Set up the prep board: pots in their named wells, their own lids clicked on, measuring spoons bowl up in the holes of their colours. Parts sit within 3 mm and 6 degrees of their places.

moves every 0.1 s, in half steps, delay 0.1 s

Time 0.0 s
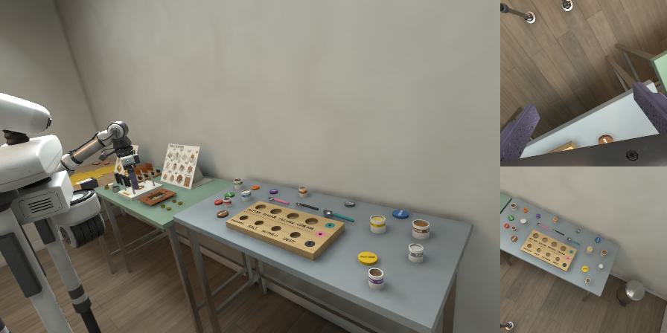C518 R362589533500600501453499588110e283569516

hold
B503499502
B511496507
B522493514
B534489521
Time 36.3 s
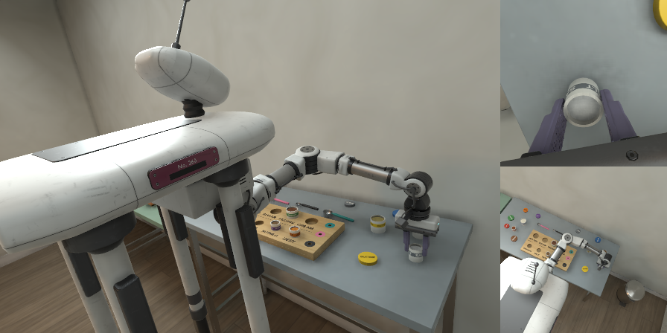C518 R608654448500600500427499568039e540581505

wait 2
R494478504
R483456511
R456442529
R430444547
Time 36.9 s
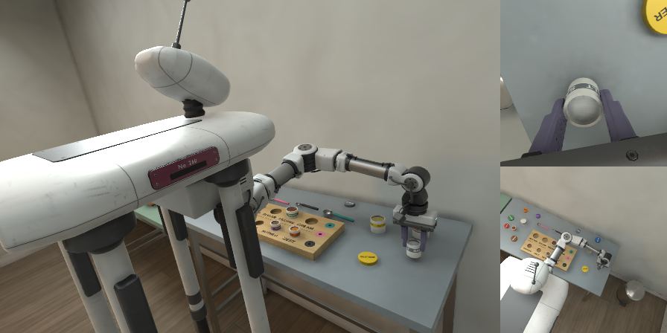C518 R606648450500600500427500568039e539580507

R412458562e417466566
R403470567e406470566
R399482568e399478563
R399488568e394484558
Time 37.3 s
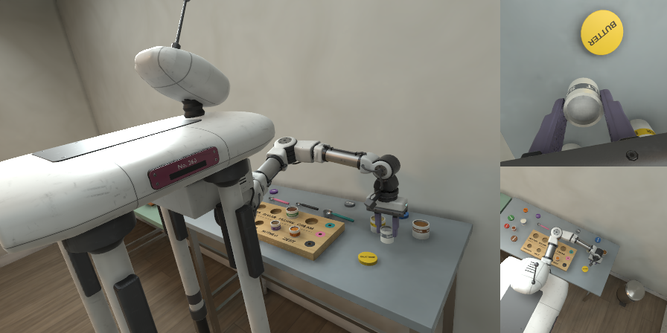C518 R586640463501600500427500568039e518572522

R398490570
R398490570
R398490570e376494538
R399490568e370492530
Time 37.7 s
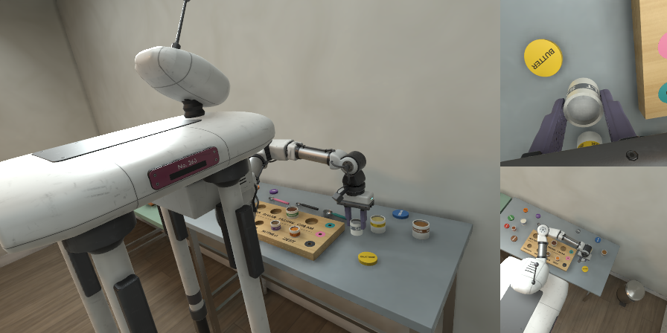C518 R568638475501600500427500568039e500571529

R399488568e367494520
R399488568e362500512
R398488570e360504500
R400490570e359510490
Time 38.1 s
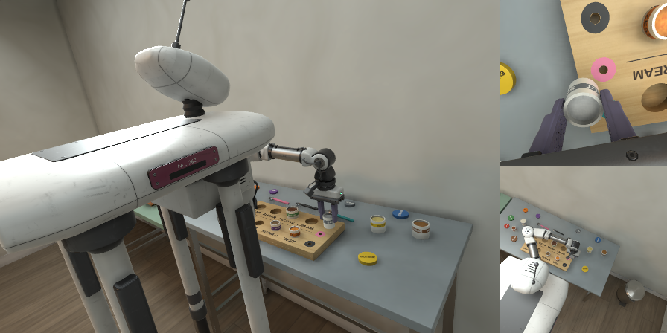C518 R548636488500600500427500568039e473570533

R401490568e357510478
R401490568e361512467
R401488568e362514457
R401488568e368520448
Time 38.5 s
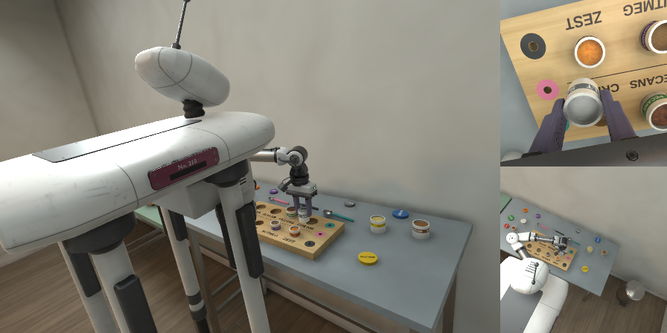C518 R525633503500600500427500568039e438573527

R402488567e377522441
R402488567500500500500e386518431
R401492568e397518427
R401498568e409524427
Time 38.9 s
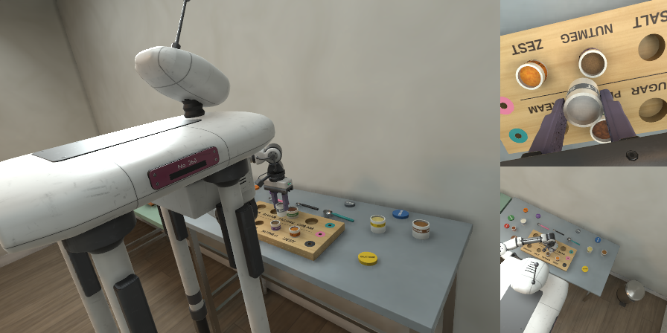C518 R507631515500600500427500568039e419577517

R406514566e424532432
R416530561e439530440
R439544546
R465550528
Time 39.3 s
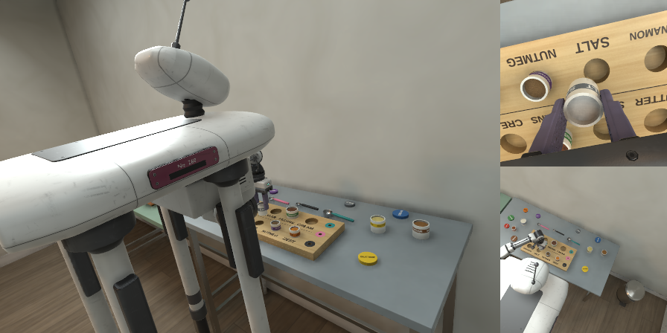C518 R488635527500600500427500568039e403583503

R485542512
R494528504
hold
R500504500
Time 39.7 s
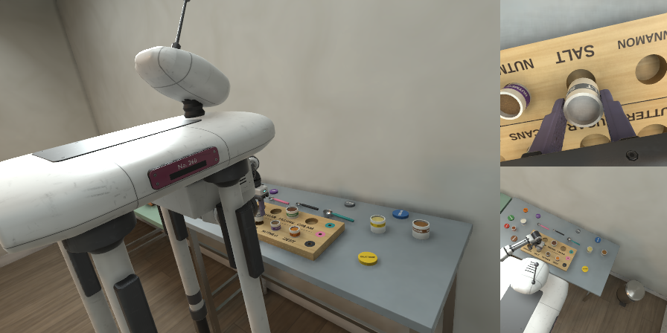C518 R485642529500600500427500568039e400587499

hold
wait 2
R499500497
R498504495
R496508494
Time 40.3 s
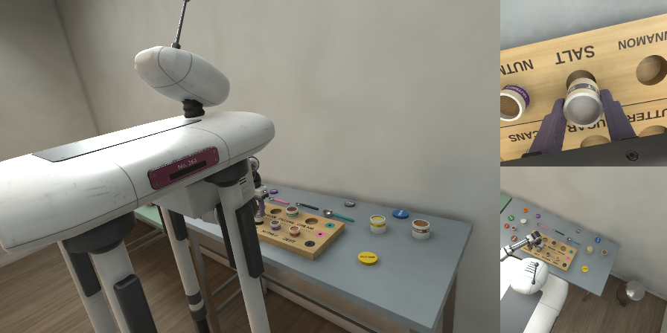C518 R485643529500600500427500568039e400588499

R498510495
R499510496
R499512496
R499512497
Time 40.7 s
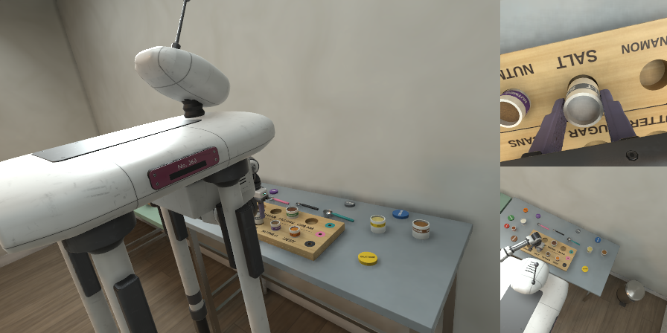C518 R485645528500600500427500568039e400589498

R498512499
R500512500
R500512500
R500512500
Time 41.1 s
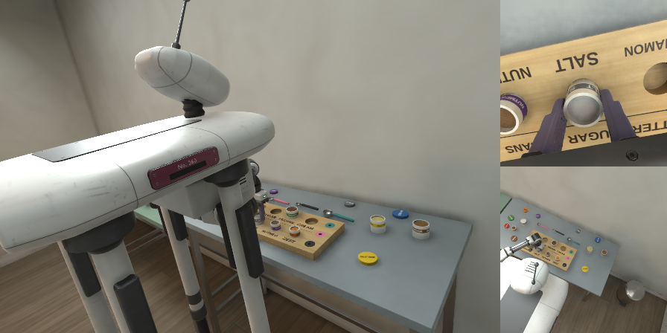C518 R485647528500600500427500568039e399590498

R500512500
R500510500
R500506500
hold
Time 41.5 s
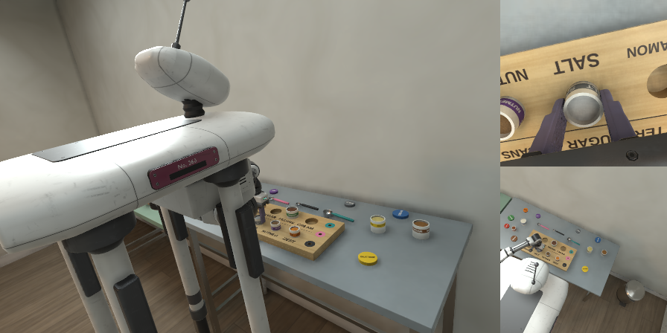C518 R485649528500600500427500568039e399592498

hold
R500500500500500500517
hold
hold
hold
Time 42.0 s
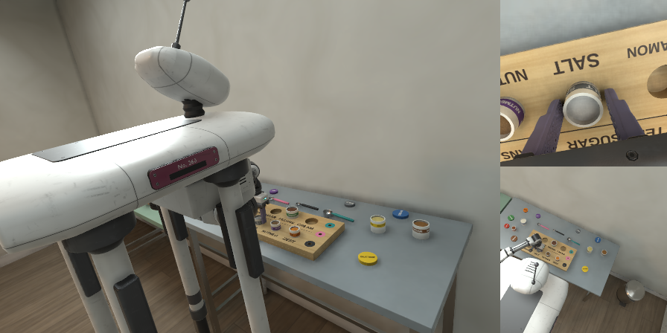C518 R485649528500600500427500568055e399592498

hold
hold
R503480499
R508456496500500500512e506474506
R529432491e519460524
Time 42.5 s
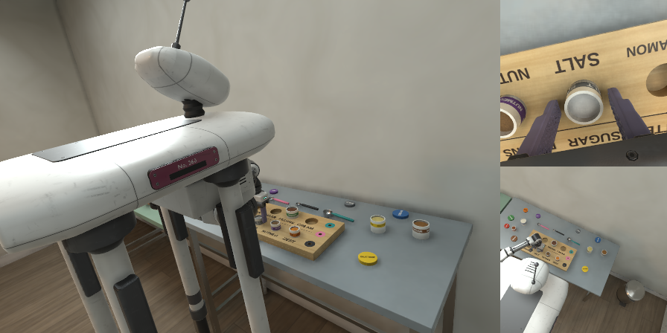C518 R485647528500600500427500568056e399591498

R553424483e538454543
R581438476e560458564
R598462469e579464575
R610486467e594472581
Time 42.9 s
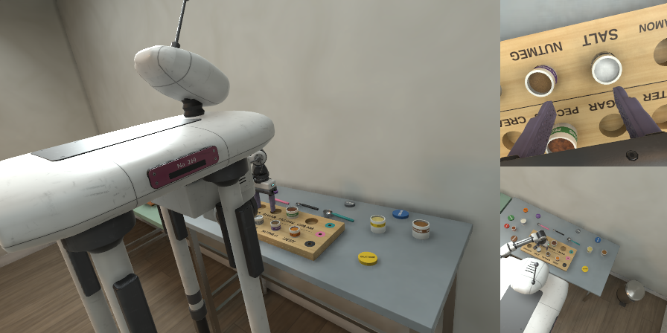C518 R500633524500600500427499568068e411581510

R612498466e604480578
R610506465e608488571
R610510465e614490562
R610510465e619490553
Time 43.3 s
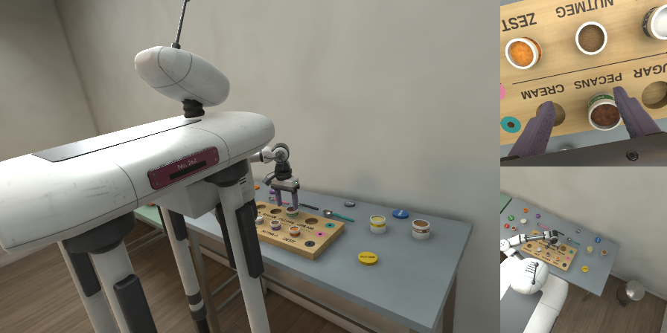C518 R519634518500600500427500568068e427578522

R612508466e624490545
R612508466
R612508466
R610510465
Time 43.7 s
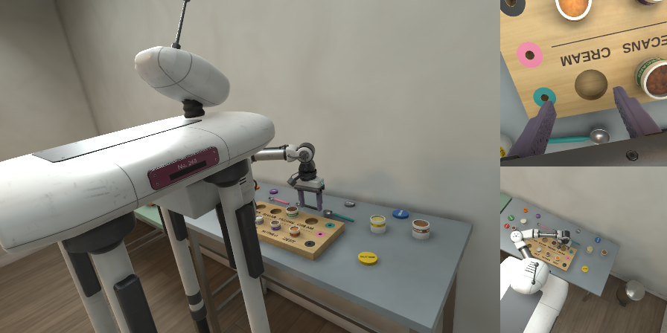C518 R542635511500600500427499568068e452576532

R610508465e623498508
R610510465e621498499
R612508466e618498491
R612510466
